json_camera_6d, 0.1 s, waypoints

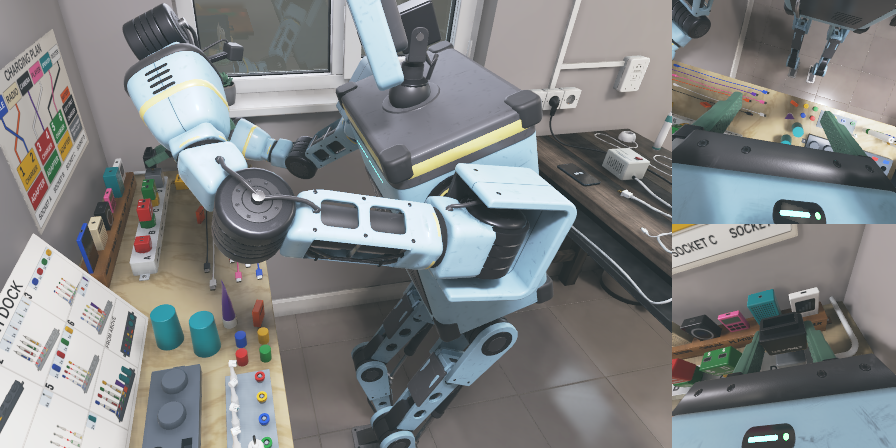R -563 -201 1379, -89 45 8, -21 -57 80, 53. L -183 -144 798, 34 59 74, 29 68 -68, 110. Base. Camera 1580, 2 -82 -58
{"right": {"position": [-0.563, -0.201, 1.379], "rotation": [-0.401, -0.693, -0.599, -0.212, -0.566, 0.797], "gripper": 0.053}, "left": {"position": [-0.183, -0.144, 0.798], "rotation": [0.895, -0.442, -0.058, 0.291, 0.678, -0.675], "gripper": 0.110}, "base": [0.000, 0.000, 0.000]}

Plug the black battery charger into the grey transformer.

{"right": {"position": [-0.563, -0.192, 1.383], "rotation": [-0.403, -0.690, -0.601, -0.209, -0.570, 0.795], "gripper": 0.043}, "left": {"position": [-0.183, -0.144, 0.799], "rotation": [0.899, -0.435, -0.055, 0.289, 0.681, -0.673], "gripper": 0.110}, "base": [0.000, 0.000, 0.000]}
